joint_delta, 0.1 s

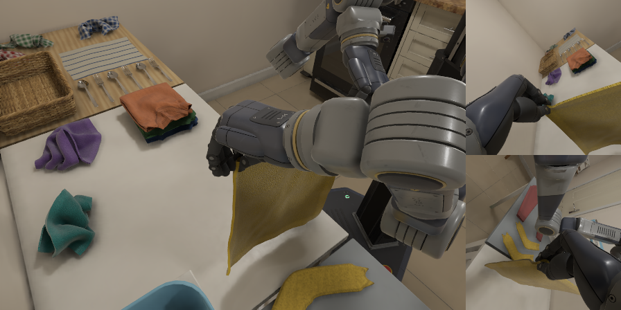R joints -19 61 -45 102 50 -88 -26, 318 209 1056, 39 21 -90, -34 94 7, 0, tips 13 41 124, 22 50 126, 4 49 126, -13 47 121, -28 49 109. L joints 42 63 -12 79 73 -106 -43, 538 308 1111, 25 -23 -94, -56 76 -33, 0, tips 15 -42 125, 22 -54 127, 3 -49 125, -12 -47 121, -28 -49 109. Torso joints 558. Base. Camera 590 592 1415, -10 -69 -71, -99 15 0

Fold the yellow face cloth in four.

R484514519488537490507500t508544472i496474486m502485491r500500500l500500500 L537509460474560493462500t507455471i497529485m502511494l500500500 B500500500
